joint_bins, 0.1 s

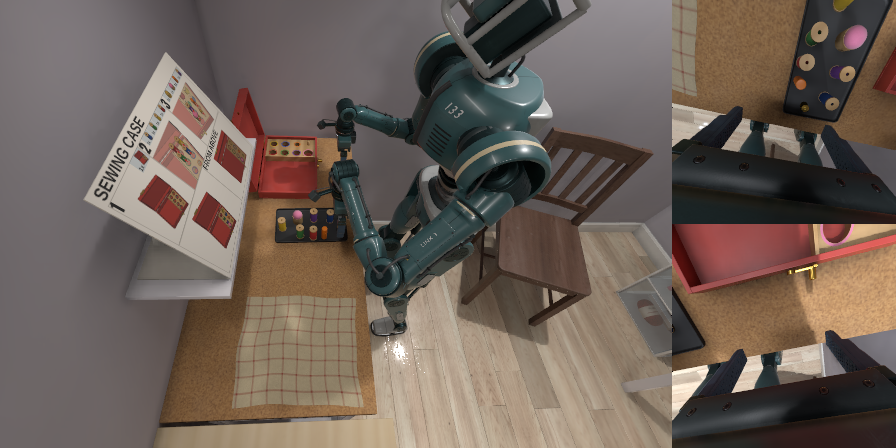R joints -6 15 0 122 17 -115 9, 316 -271 106, 0 0 -100, 0 -100 0, 110. L joints 47 26 -72 113 54 -101 77, 347 63 149, 0 0 -100, 0 -100 0, 110. Torso joints 508. Base. Camera 440 648 949, -8 -57 -81, -100 5 7

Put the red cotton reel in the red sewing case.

128 128 128 128 128 128 128 255 128 128 128 128 128 128 128 255 128 131 132 128
